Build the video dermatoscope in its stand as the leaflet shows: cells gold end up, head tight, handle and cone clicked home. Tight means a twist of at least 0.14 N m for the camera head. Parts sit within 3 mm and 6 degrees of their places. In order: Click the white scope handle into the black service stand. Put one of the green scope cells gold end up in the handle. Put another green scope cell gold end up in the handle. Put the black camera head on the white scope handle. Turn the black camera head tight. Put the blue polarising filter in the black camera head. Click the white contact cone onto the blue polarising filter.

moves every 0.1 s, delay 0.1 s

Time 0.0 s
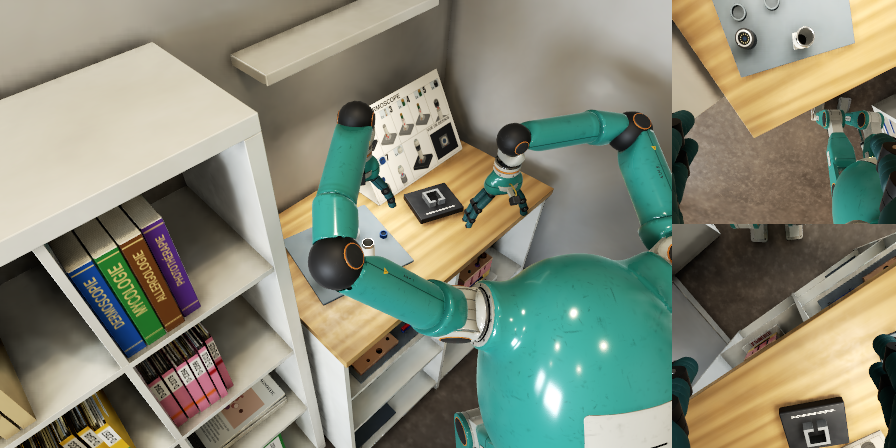C546 R587727475500600500401500484126t500425646i512574647m488574647e659679490 L501694452499600500599501517126t500575645i512426647m488426647e490657382

hold
L503500496
L508500490
L514500481e495508488
L519499474e490514485
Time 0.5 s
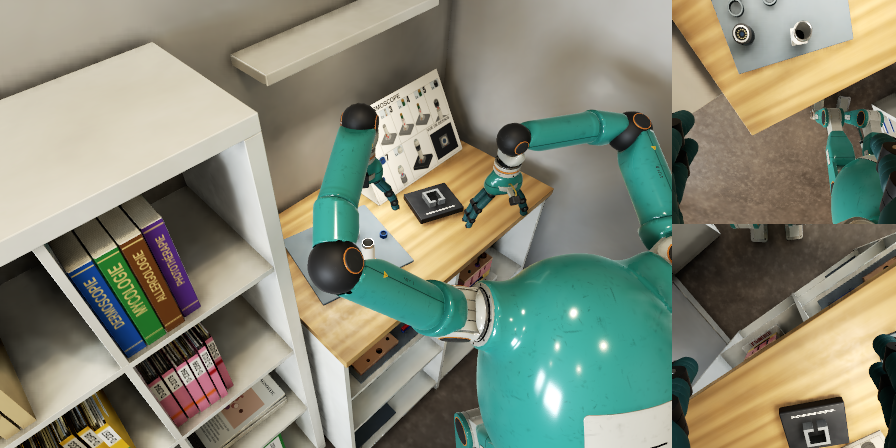C546 R587727475500600500401500484126t500425646i512574647m488574647e659679490 L504694449499600500599501517126t500575645i512426647m488426647e490657380

L521499472
L519499474
L516500479
L511500485500500499500
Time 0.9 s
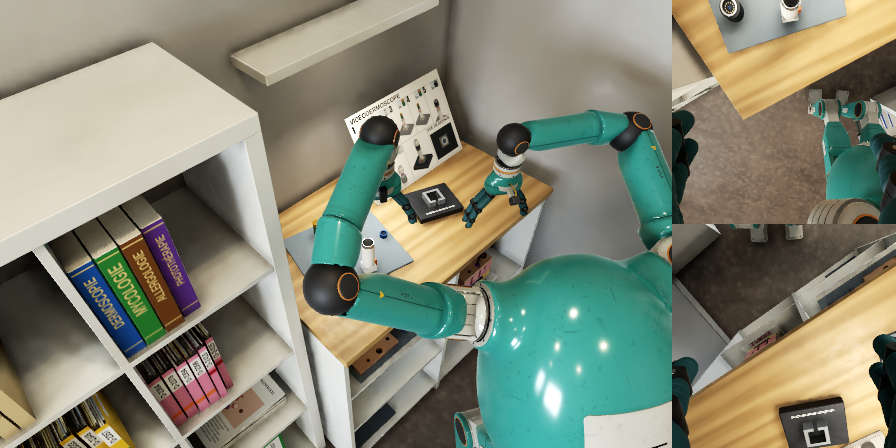C546 R587727475500600500401500484126t500425646i512574647m488574647e659679490 L512694437499600500599501517126t500575645i512426647m488426647e488662373

L506500492
L502500497
hold
hold
B500500501
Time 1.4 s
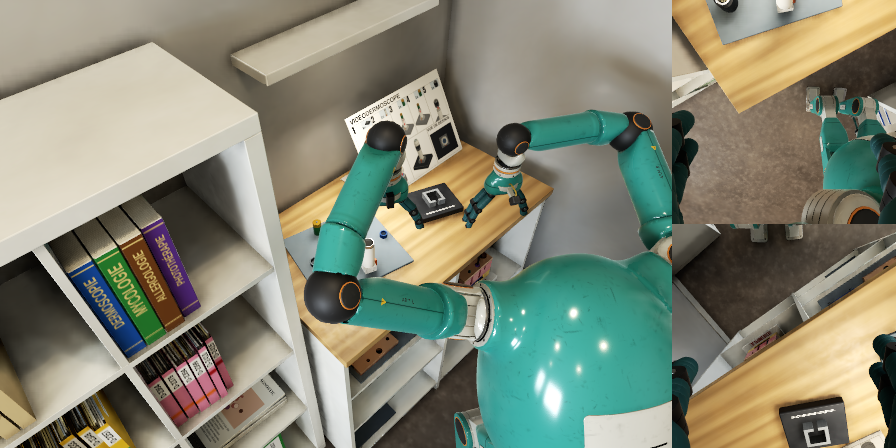C546 R587727475500600500401500484126t500425646i512574647m488574647e659679490 L514694434500600500598500517126t500575645i512426647m488426647e488662370

B501501506
B502503515
B504505526
B506508536
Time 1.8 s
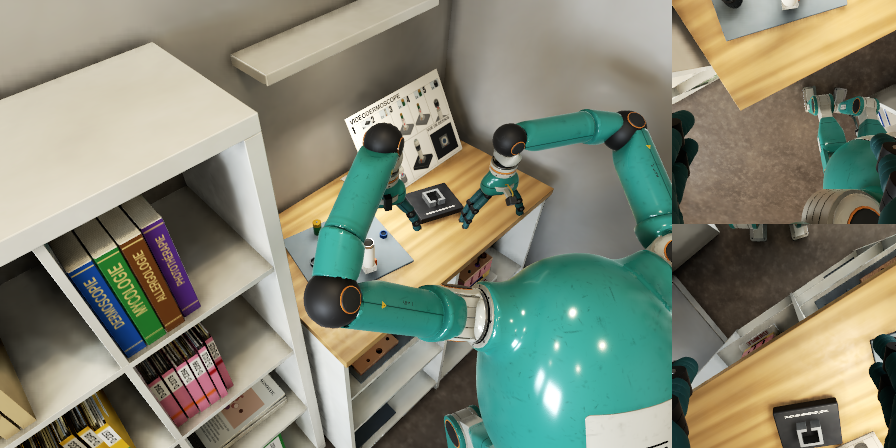C546 R584727474500600500402500481126t500425646i512574647m488574647e656679491 L512694431500600500598500520126t500575645i512426647m488426647e488662367

B507510545
B508511553
B509512560
B510514566
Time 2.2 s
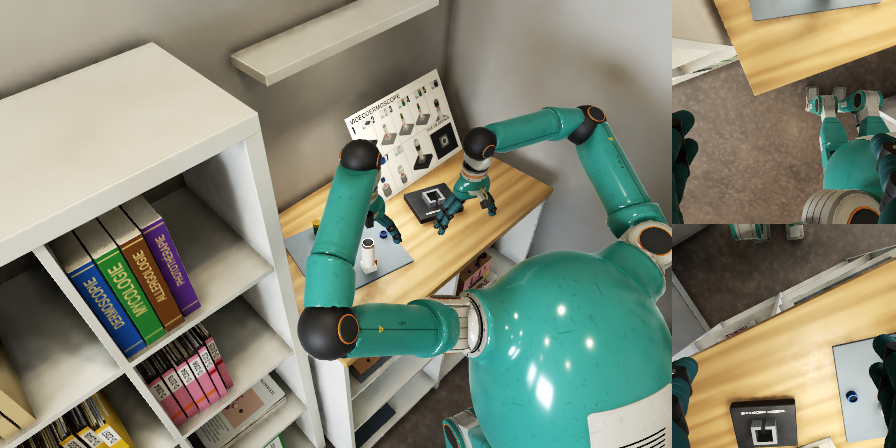C546 R565727472500600500406500467126t500425646i512574647m488574647e637679499 L501694419500600500594500535126t500575645i512426647m488426647e487662354

B511515571
B511516575
B511516577
B511516578
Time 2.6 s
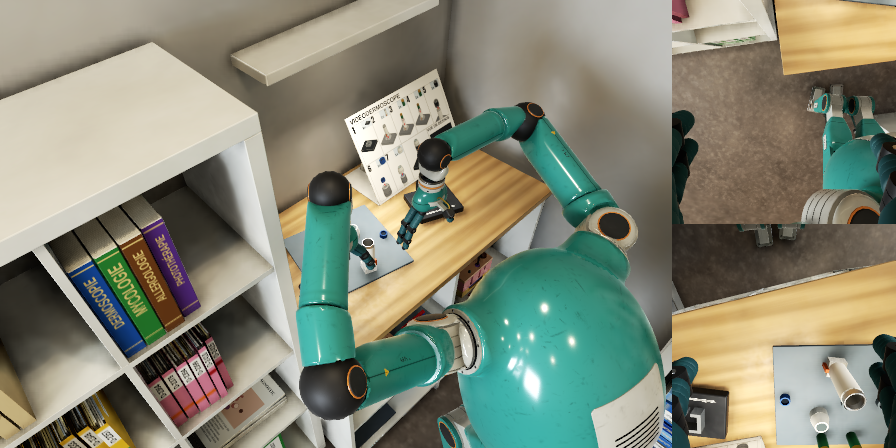C546 R539727464500600500416500446126t500425646i512574647m488574647e604679505 L488694398500600500584500555126t500575645i512426647m488426647e489662331

B511516578
B511516575
B511515572
B510514568
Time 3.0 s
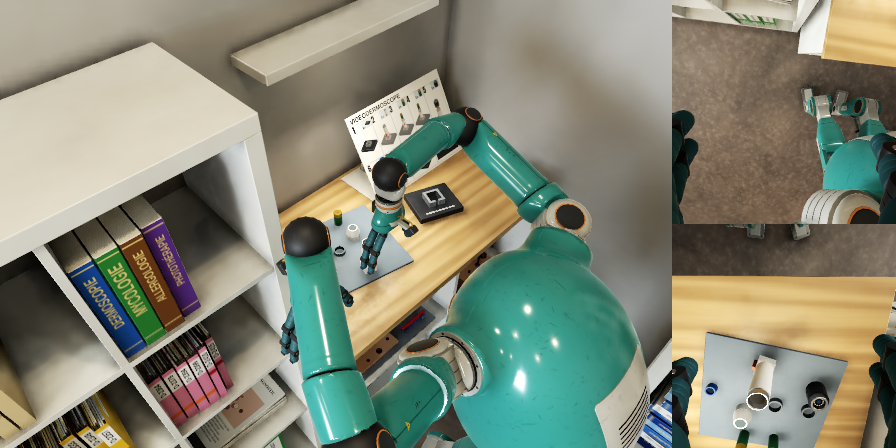C546 R514727448500600500431500428126t500425646i512574647m488574647e567679504 L480694372500600500569500573126t500575645i512426647m488426647e497662307

B509513562
B508512555
B507510546
B506508538
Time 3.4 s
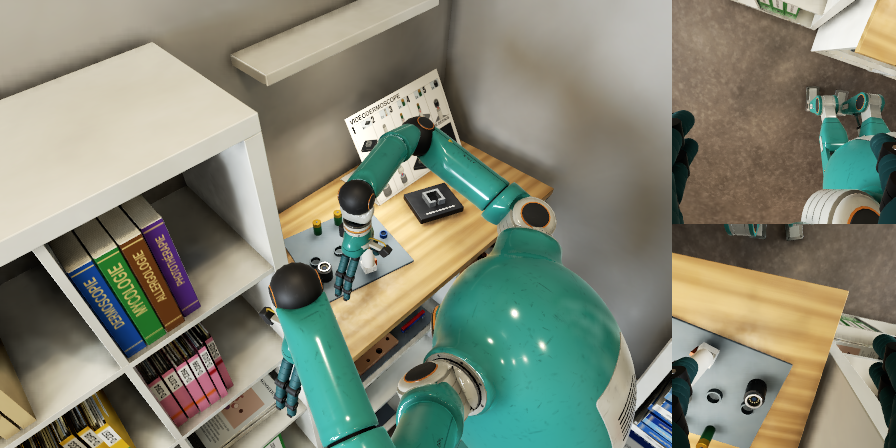C546 R498727432500600500445500416126t500425646i512574647m488574647e538679496 L478694351500600500554500584126t500575645i512426647m488426647e507662290

B504505528
B503503518
B501502508
hold
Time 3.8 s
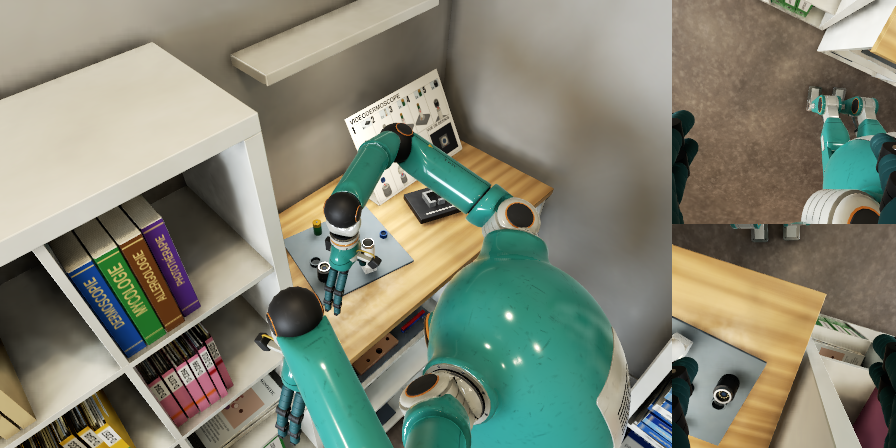C546 R492727425500600500452500412126t500425646i512574647m488574647e525679491 L479694342500600500547500588126t500575645i512426647m488426647e513662282

hold
hold
hold
hold
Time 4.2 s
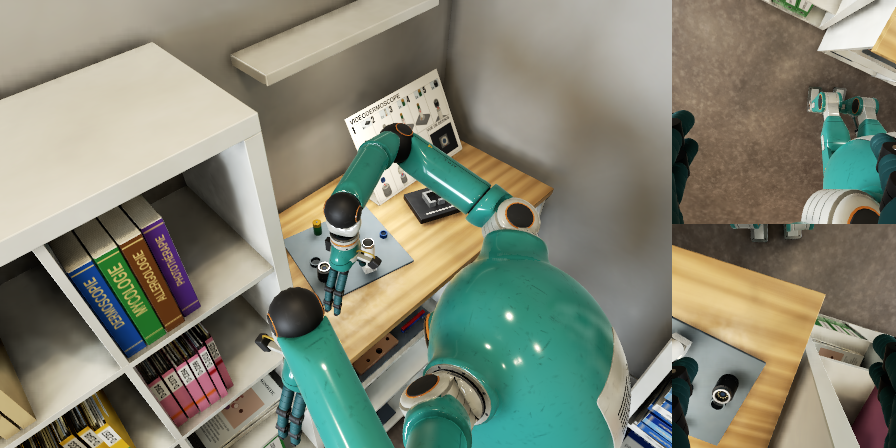C546 R492727425500600500452500413126t500425646i512574647m488574647e524679491 L479694342500600500547500588126t500575645i512426647m488426647e513662282

hold
R501501504t500506500i500494500m500494500
R502502509t500512500i500488500m500488500
R503503513
R504503516t500510499i500490499m500490499
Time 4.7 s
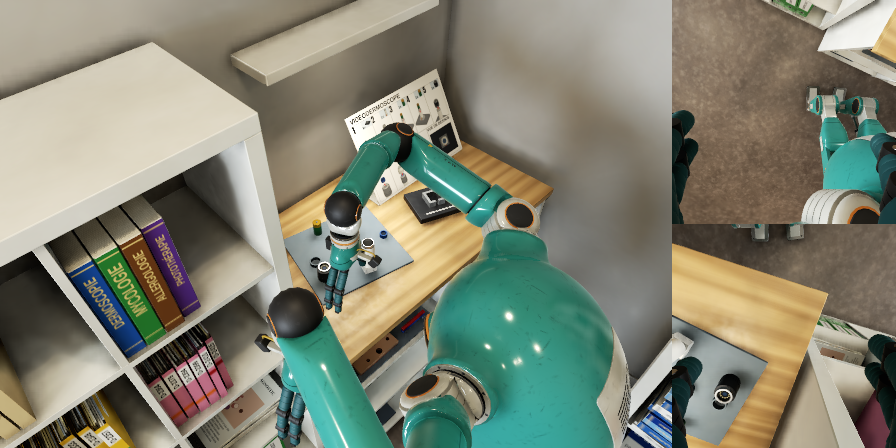C546 R492727427500600500452500413120t500431646i512568647m488568647e525680492 L479694342500600500547500588126t500575645i512426647m488426647e513662282

R506504520t500507500i500489500m500489500
R506506523t500506500i500489500m500489500
R506506525t500505500i500488500m500488500
R507506527t500506500i500489500m500489500
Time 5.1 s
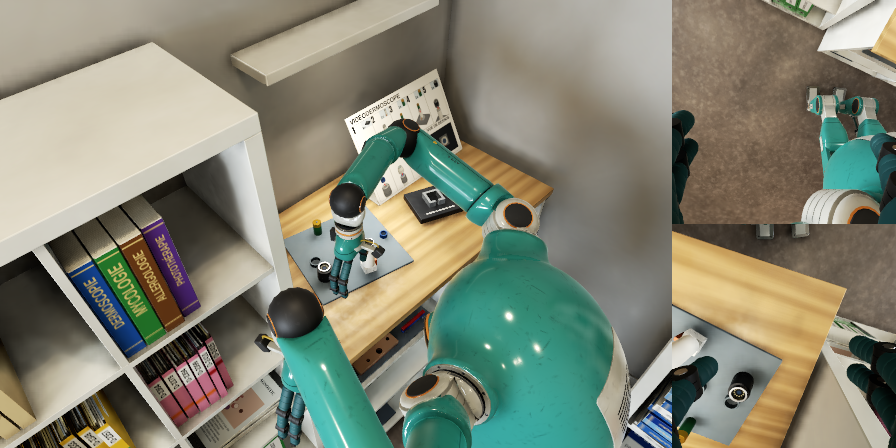C546 R495729435500600500452500413096t500441646i512554647m488554647e530682500 L479694342500600500547500588126t500575645i512426647m488426647e513662282

R507506527t500507500i500488500m500488500
R507506527t500508500i500488500m500488500e519504517
R507506527t500509500i500488500m500488500e521503517
R507507527t500509500i500489500m500489500e521504516
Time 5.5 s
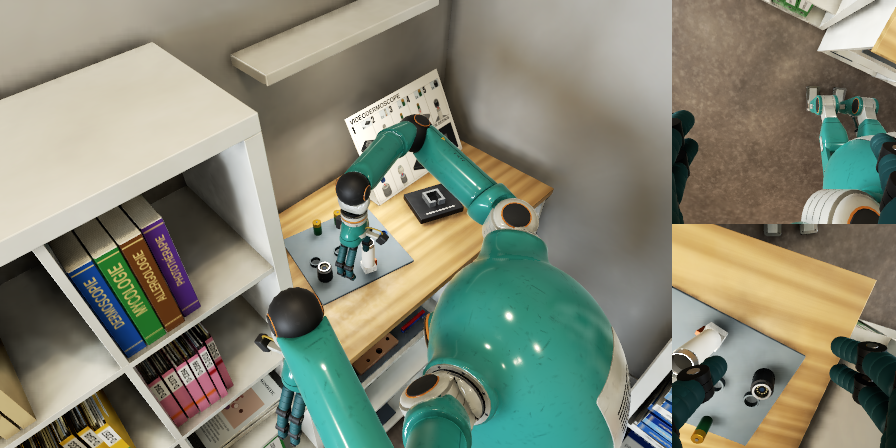C546 R498732447500600500452500412075t500449646i512541647m488541647e539685508 L479694342500600500547500588126t500575645i512426647m488426647e513662282

R507506526t500509500i500495500m500495500
R507506526t500509500i500496500m500496500
R506506527t500511500
R506506527t500502499i500496499m500496499
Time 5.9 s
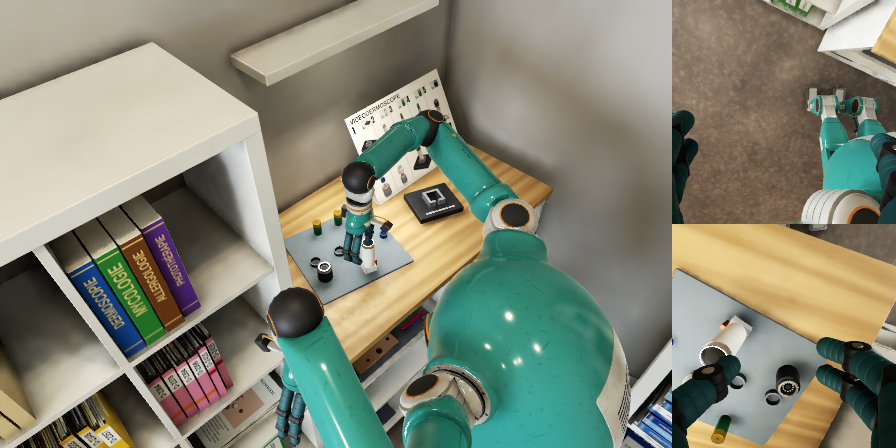C546 R501735459500600500452500413056t500459646i512532647m488532647e548687515 L479694342500600500547500588126t500575645i512426647m488426647e513662282

R506506525t500509498i500491498m500491498
R506506523t500502500i500499500m500499500
R505504521t500511498i500494499m500494499
R505504518t500501501i500504501m500504501
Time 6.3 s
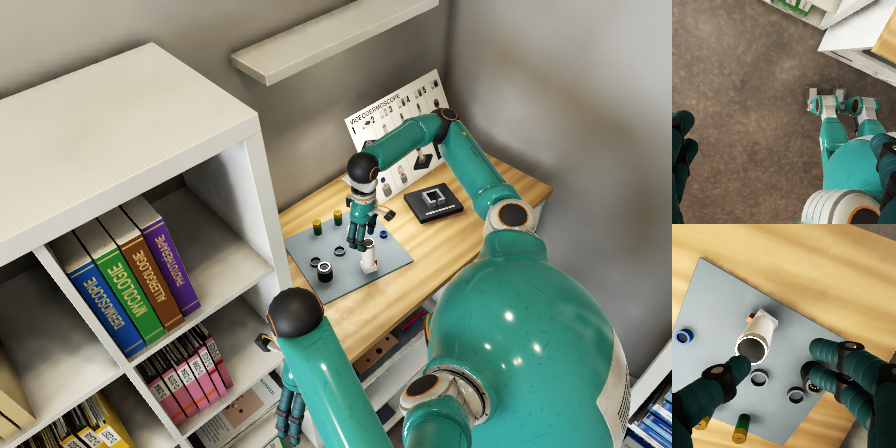C546 R504737470500600500452500413041t500468645i512526646m488526646e558690521 L479694342500600500547500588126t500575645i512426647m488426647e513662282

R504503515
R503503513
R502502510
R502502507
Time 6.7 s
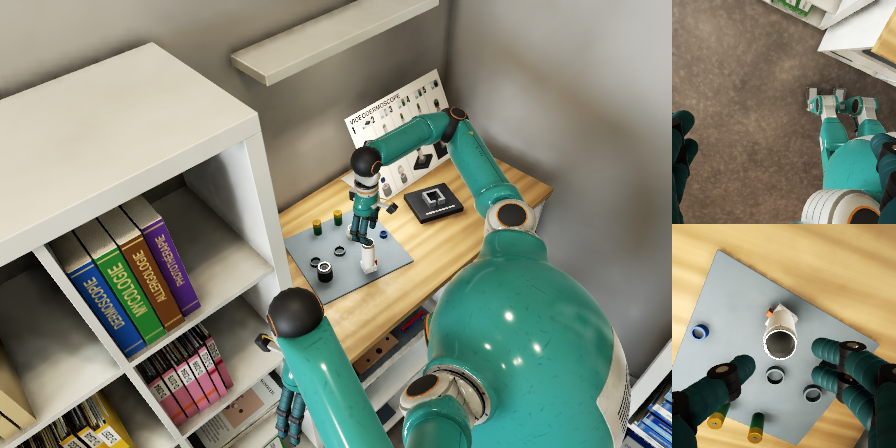C546 R506739477500600500452500412043t500469645i512529647m488529647e564691523 L479694342500600500547500588126t500575645i512426647m488426647e513662282

R501501504
hold
hold
R500507498
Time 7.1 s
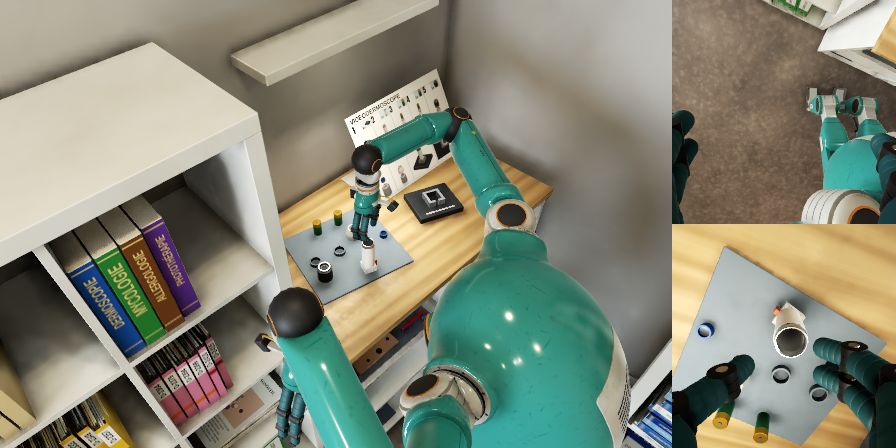C546 R506739479500600500452500412043t500469646i512530647m488530647e565691523 L479694342500600500547500588126t500575645i512426647m488426647e513662282

R499515497
R499522497e500506502
R500526498e500508502
R500526499e499510502
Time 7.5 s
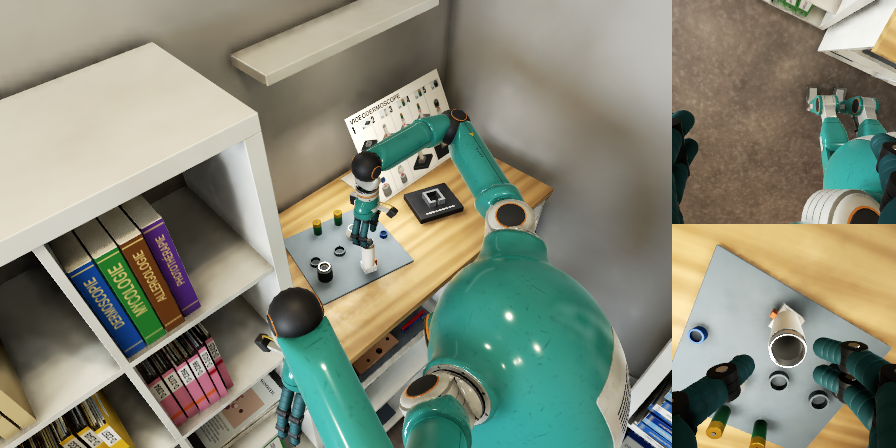C546 R506745478500600500452500412044t500469646i512530647m488530647e565693524 L479694342500600500547500588126t500575645i512426647m488426647e513662282

R500524499e500509502
R500520500
R500514500499500500500
R500507500
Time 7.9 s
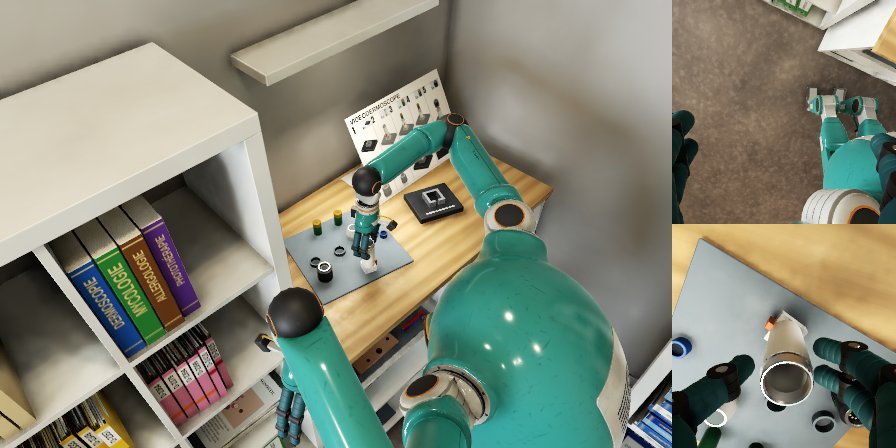C546 R506756478500600500452501412044t500469646i512530647m488530647e564697524 L479694342500600500547500588126t500575645i512426647m488426647e513663282

hold
hold
Rt500504500i500496500m500496500
Rt500505500i500495500m500495500
Rt500505500i500495500m500495500
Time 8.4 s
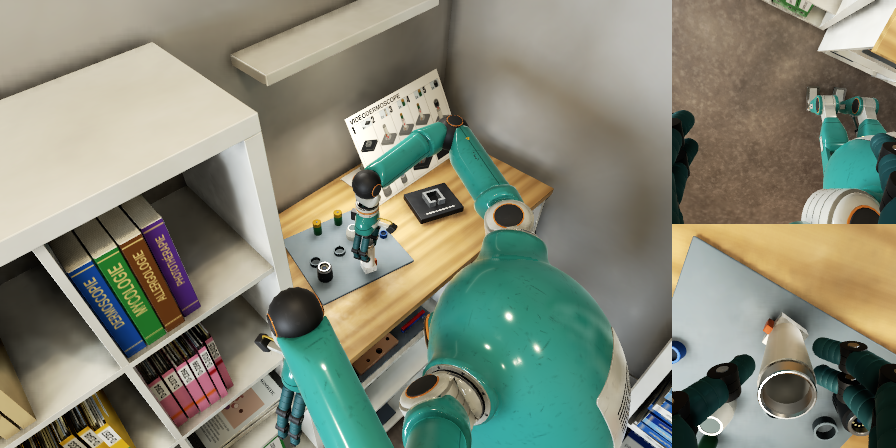C546 R506758478500600500452500412041t500471646i512528647m488528647e564698524 L479694342500600500547500588126t500575645i512426647m488426647e513663282

Rt500505500i500495500m500495500
Rt500505500i500495500m500495500
Rt500505500i500495500m500495500
Rt500501500i500498500m500499500
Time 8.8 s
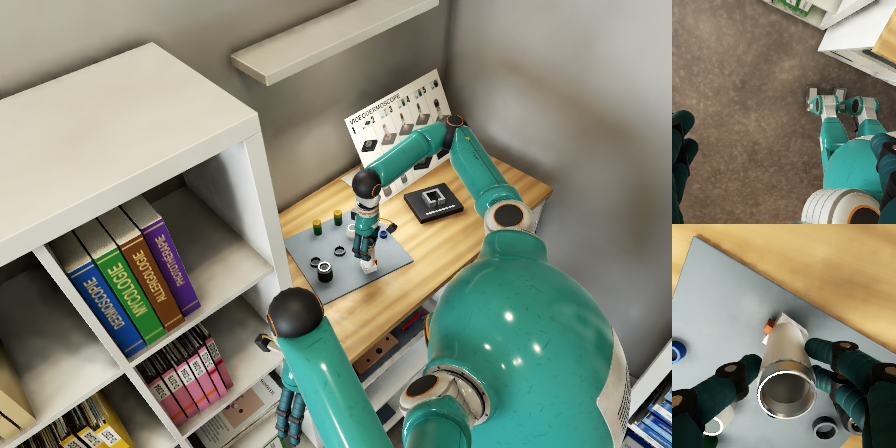C546 R506758478500600500452500412030t500476646i512523647m488523647e564698524 L479694342500600500547500588126t500575645i512426647m488426647e513663282

Rt500509497i500494498m500494498
Rt500518493i500487496m500487496
Rt500524489i500482493m500482493
Rt500523490
Ri500481493m500481493
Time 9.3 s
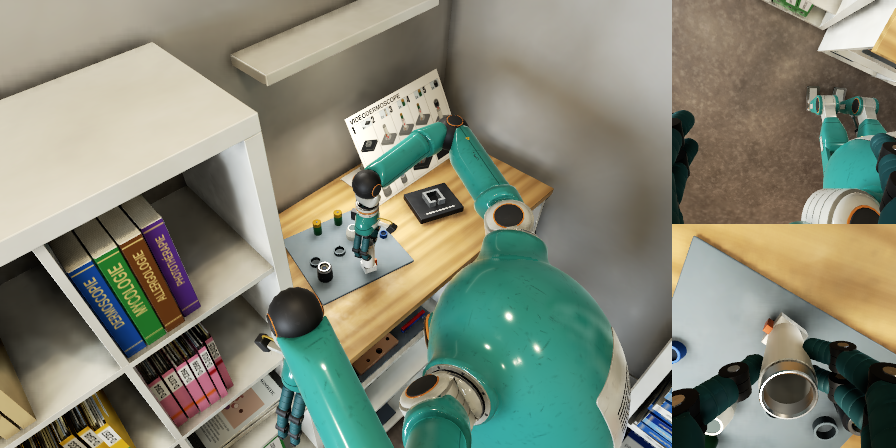C546 R506758478500600500452500412026t500479645i512522646m488522646e564698524 L479694342500600500547500588126t500575645i512426647m488426647e513663282

hold
hold
R501489501500501500500
R503478504500503500500
R509472512500508501500
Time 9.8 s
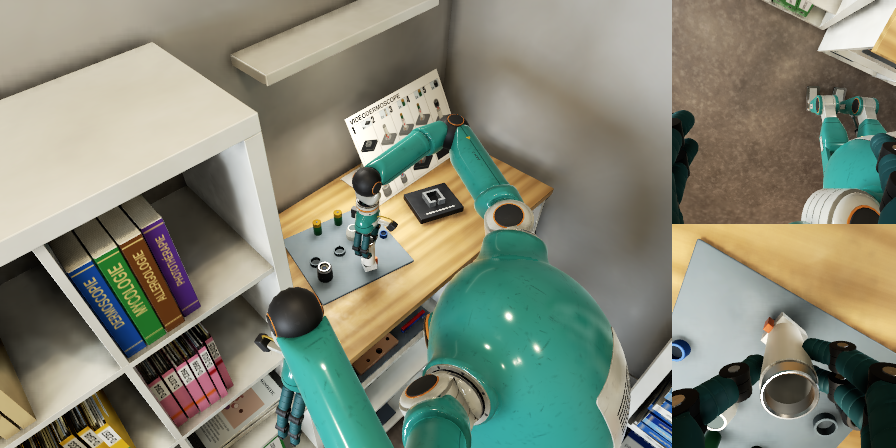C546 R506755479500600500451500413026t500479645i512521646m488522646e565697524 L479694342500600500547500588126t500575645i512426647m488426647e513663282

R517471519500514500500
R521478524500517500500
R522488526501518500500
R522495526500518499500
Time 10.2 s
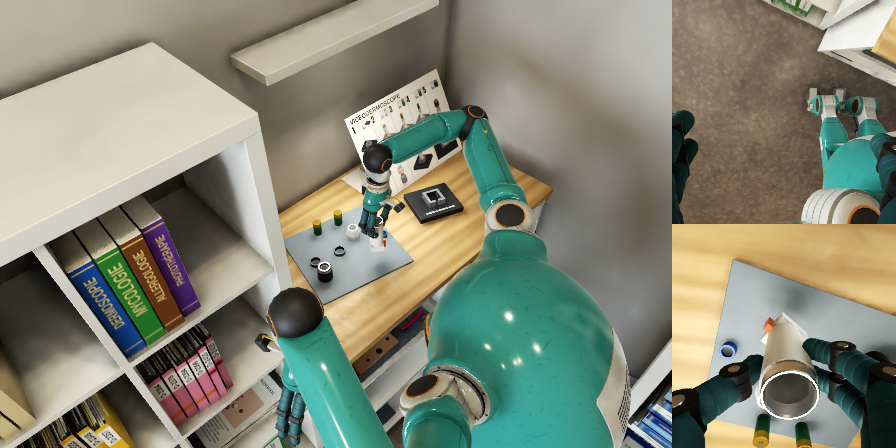C546 R514744487499600500433499426026t500479645i512521646m488522646e576692526 L479694342500600500547500588126t500575645i512426647m488426647e513663282

R522497526500519499500
R522498527500519500500
R522499526500518500500
R522499526500518500500
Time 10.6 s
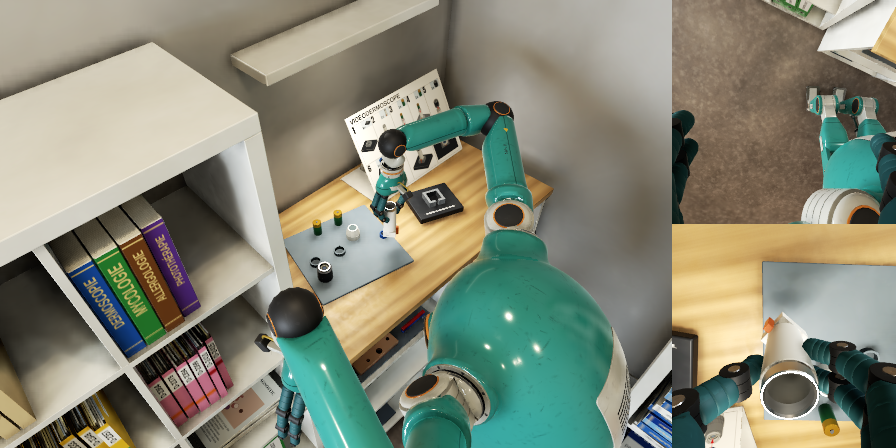C546 R524743499500600500415500448026t500479645i512521646m488522646e592690526 L479694342500600500547500588126t500575645i512426647m488426647e513663282

R522498527501519499500
R523498527501519499500
R522499526500519500500
R522499526500519500500
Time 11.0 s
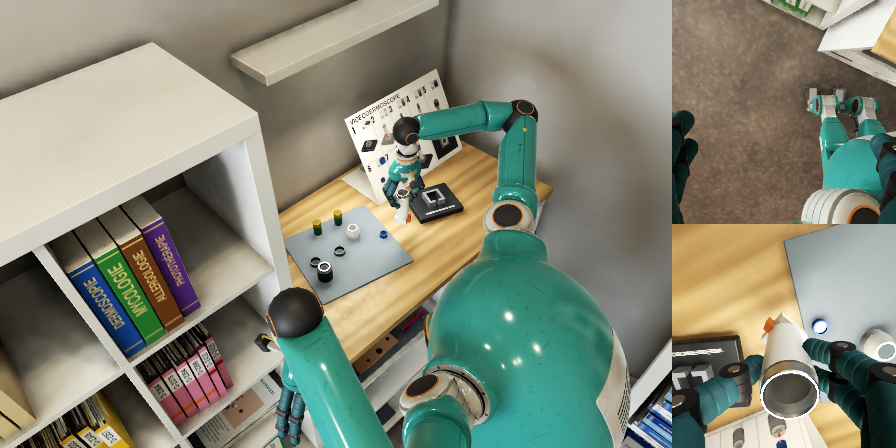C546 R534742511500600500403500475026t500479645i512521646m488522646e606688522 L479694342500600500547500588126t500575645i512426647m488426647e513663282

R522498526500518500500
R522498526500518500500
R522498526501519500500
R523499527501519499500
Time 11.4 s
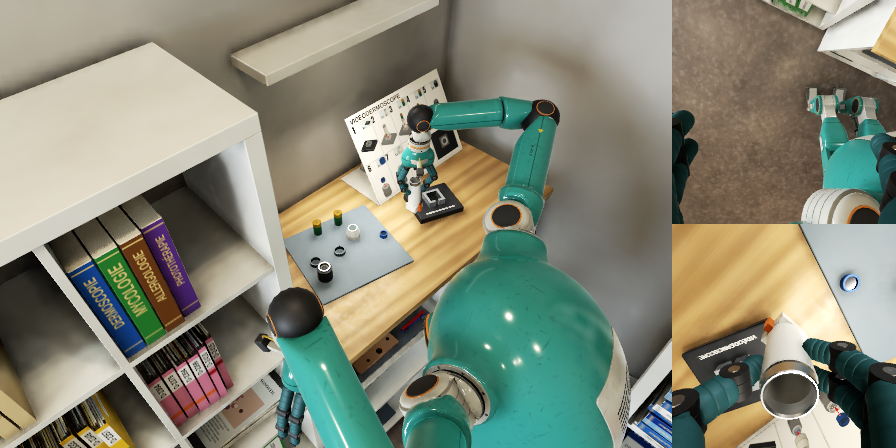C546 R544742522500600500400500503026t500479645i512521646m488522646e617686518 L479694342500600500547500588126t500575645i512426647m488426647e513663282

R523499527500518499500e516499492
R522499526500518500500
R521500525501518500500
R519503523500517500500
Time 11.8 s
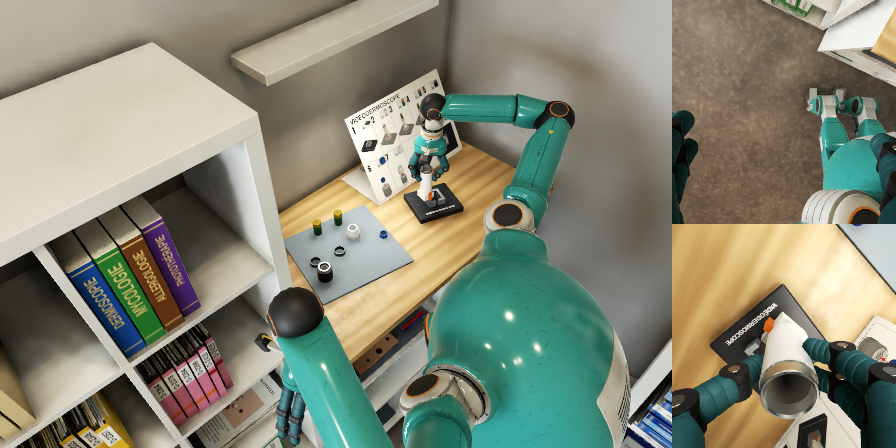C546 R554741534500600500405500532026t500479645i512521646m488522646e625684514 L479694342500600500547500588126t500575645i512426647m488426647e513662282

R516505520500514500500
R511508514501509500500
R507509508501506500500
R504506504
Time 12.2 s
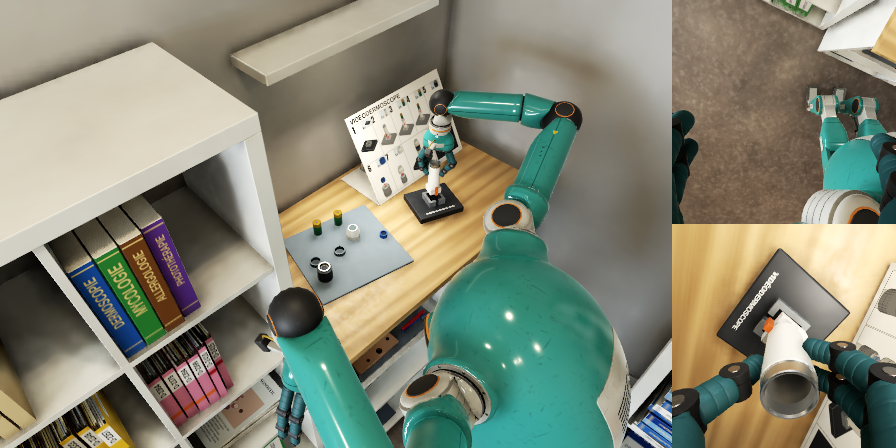C546 R561744542500600501412500548026t500479645i512521646m488522646e628684511 L479694342500600500547500588126t500575645i512426647m488426647e513662282

hold
hold
hold
R500501499500499500500
R500503498500498501500
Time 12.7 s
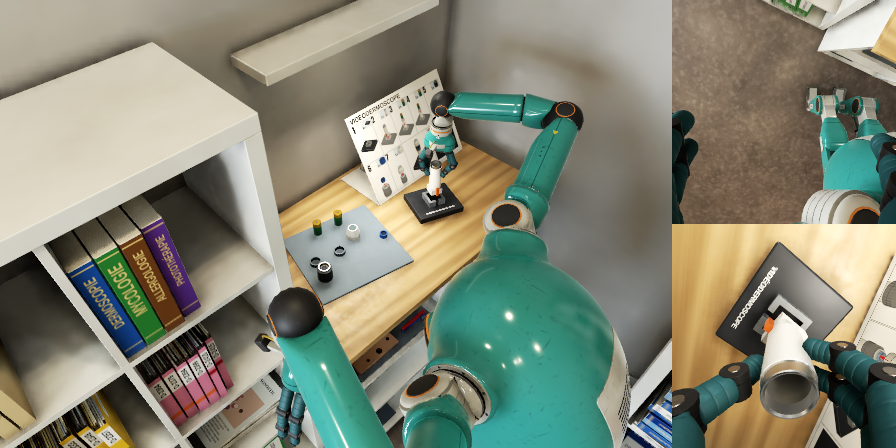C546 R561745542500600501413500550026t500479645i512521646m488522646e629683511 L479694342500600500547500588126t500575645i512426647m488426647e513662282

R501504498500497502500
R501504497500497502500
R501505497500497501500
R501505499
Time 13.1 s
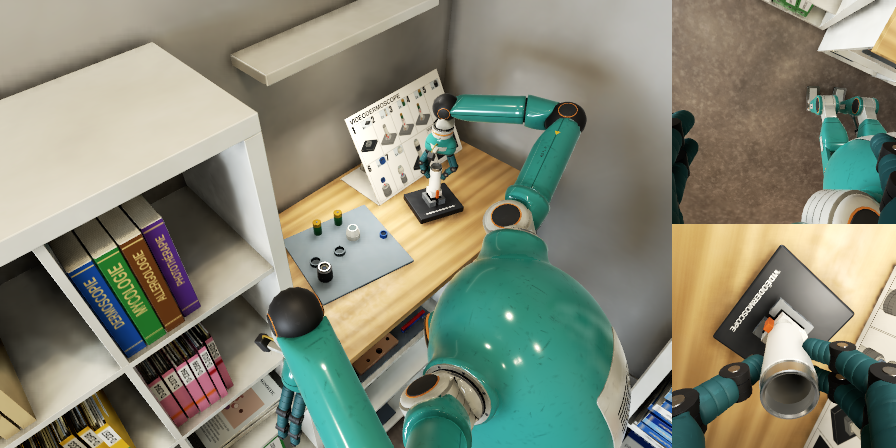C546 R562747541498600501411498546026t500479645i512521646m488522646e630683510 L479694342500600500547500588126t500575645i512426647m488426647e513662282

R500504500
R500504500
R500505500
R500505500
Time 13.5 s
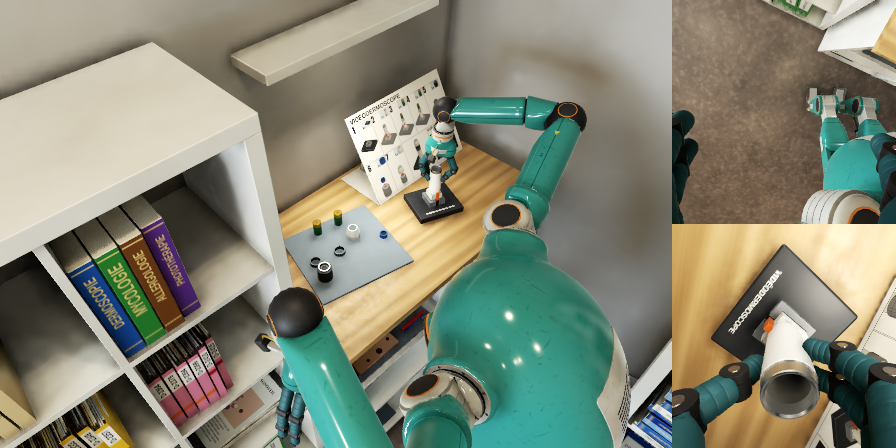C546 R562749541498600501411498545026t500479645i512521646m488522646e630683509 L479694342500600500547500588126t500575645i512426647m488426647e513662282

R500504500
R500504500
R500504500
R500505500
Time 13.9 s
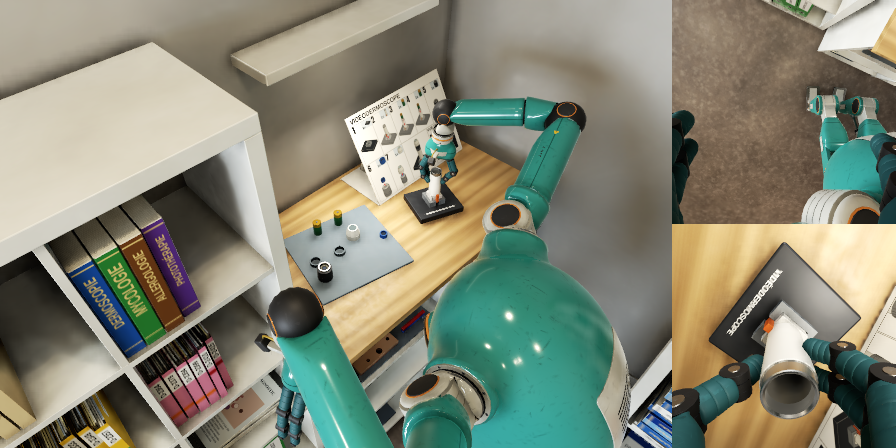C546 R562751541498600501411498545026t500479645i512521646m488522646e630683510 L479694342500600500547500588126t500575645i512426647m488426647e513662282

R500505500
R500504500
R500503500
R500502500
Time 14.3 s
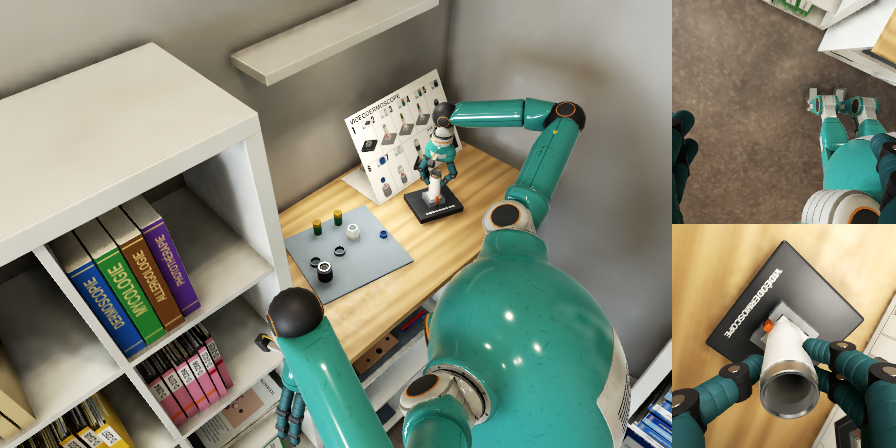C546 R562753541498600501411498545026t500479645i512521646m488522646e630683510 L479694342500600500547500588126t500575645i512426647m488426647e513662282

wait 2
R500502500
R500504500
R500507500
R500508500
R500508500
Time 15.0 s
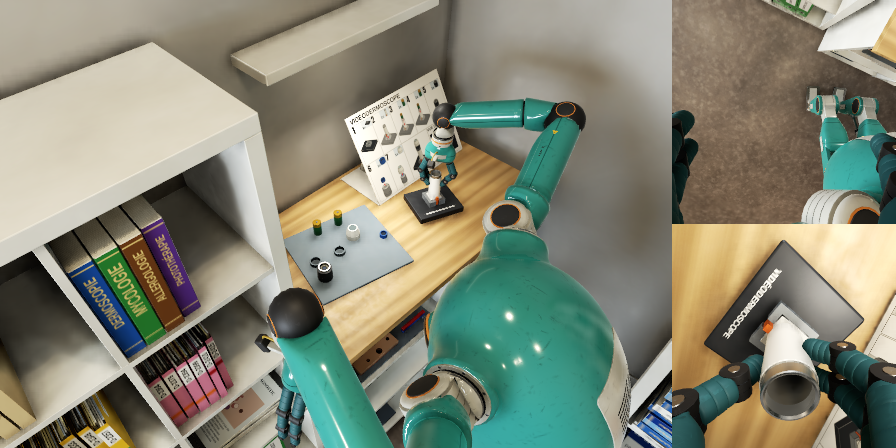C546 R562754541497600501411497545025t500479644i512521646m488522646e630683510 L479694342500600500547500588126t500575645i512426647m488426647e513662282

R500509500
hold
R500509500
hold
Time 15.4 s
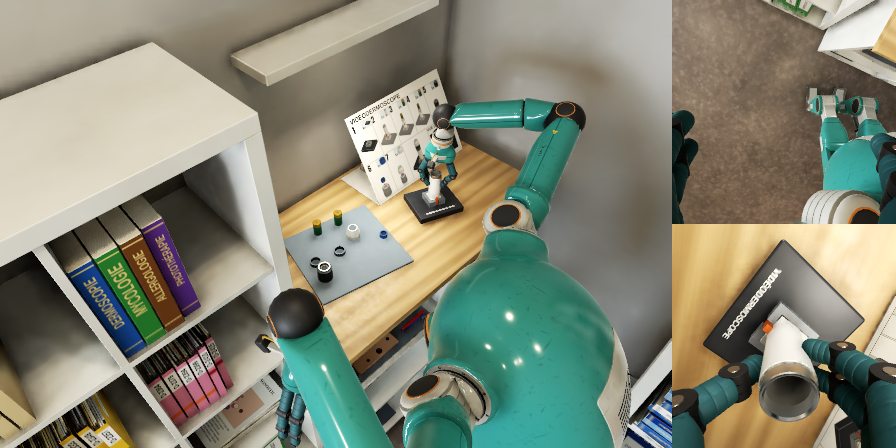C546 R562754541497600502411497545025t500479644i512521646m488521646e630683510 L479694342500600500547500588126t500575645i512426647m488426647e513662282

R500509500499500500500
hold
hold
R500506500
R500502500
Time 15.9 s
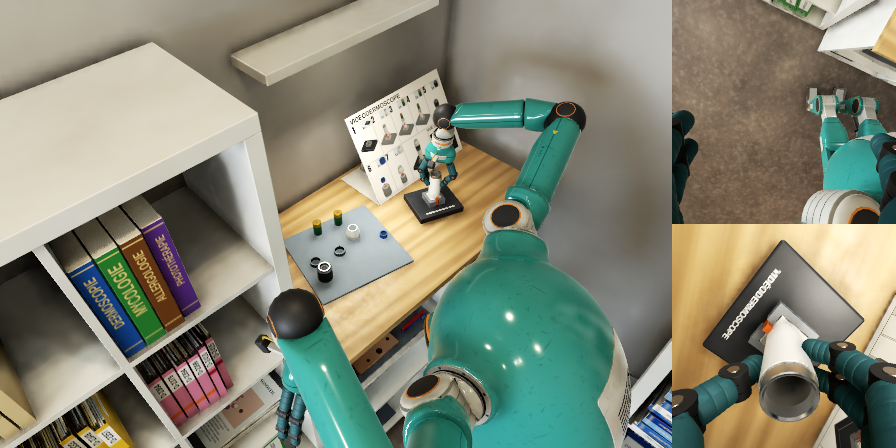C546 R562754541497600501411497545025t500479644i512521646m488521646e630683510 L479694342500600500547500588126t500575645i512426647m488426647e513662282

R500500500
R500498500
R500497500
hold
hold
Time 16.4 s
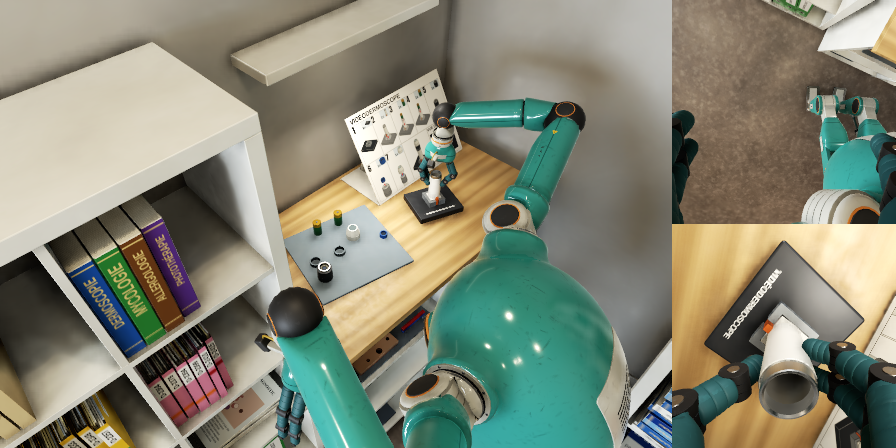C546 R562754541497600500411498545026t500478644i512521646m488521646e630683510 L479694342500600500547500588126t500575645i512426647m488426647e513662282

R500497499t500512496i500491497m500491497
R500496500t500501500i500499500m500499500
R500494500t500498500i500501500m500501500
R500492499t500497500i500502500m500502500
R500488499t500497499i500503499m500504499
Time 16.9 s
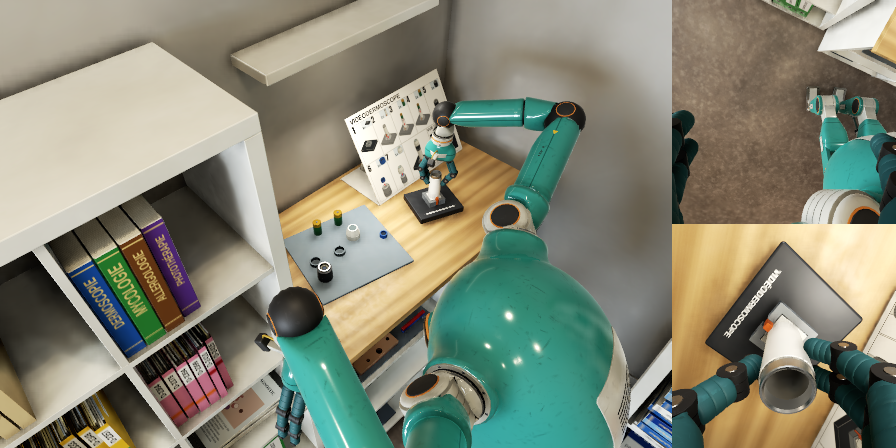C546 R562752541497600501411497545030t500476645i512523647m488523647e630683510 L479694342500600500547500588126t500575645i512426647m488426647e513662282

R500482500t500495500i500505500m500505500
R496471500500500499500i500505500m500505500
R490463498
R475470494
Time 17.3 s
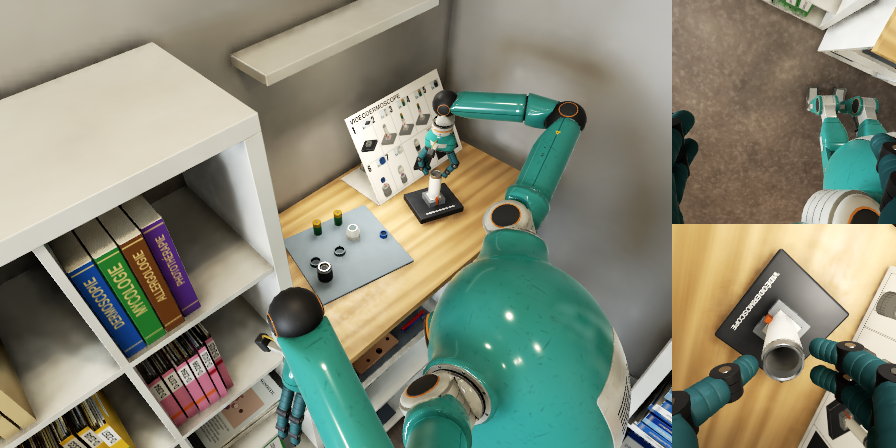C546 R560742541498600501411498545039t500472645i512527646m488528646e630682509 L479694342500600500547500588126t500575645i512426647m488426647e513662282

R461484491t500499500
R454500489
R452511489500500499500
R452516489
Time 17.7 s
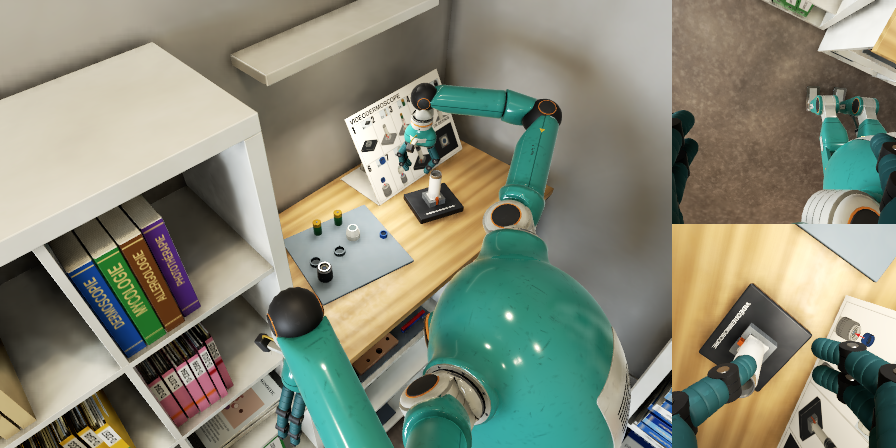C546 R543737537498600501411498545041t500471645i512528646m488529646e618685517 L479694342500600500547500588126t500575645i512426647m488426647e513662282

R453516489
R453516488
R453516489e455512510
R452516489500500500500e454512507
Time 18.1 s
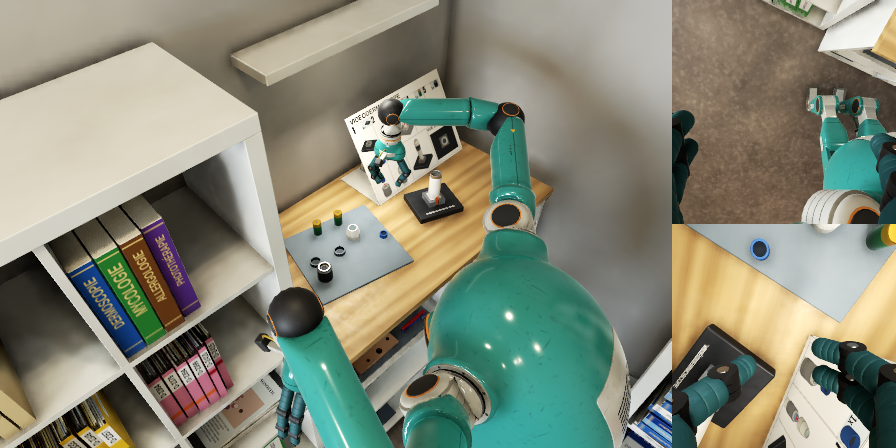C546 R522744532499600500411499545041t500470645i512528646m488529646e599691525 L479694342500600500547500588126t500575645i512426647m488426647e513662282

R452516489e453511503
R453517489
R454515489
R459513490
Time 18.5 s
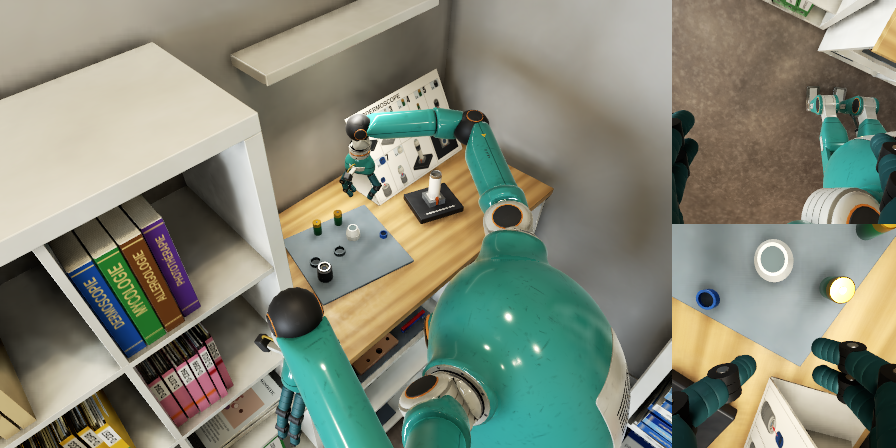C546 R501751527500600500411500545041t500470645i512528646m488529646e578696527 L479694342500600500547500588126t500575645i512426647m488426647e513663282

R466513492
R474509494500500500500
R482506496
R490503498
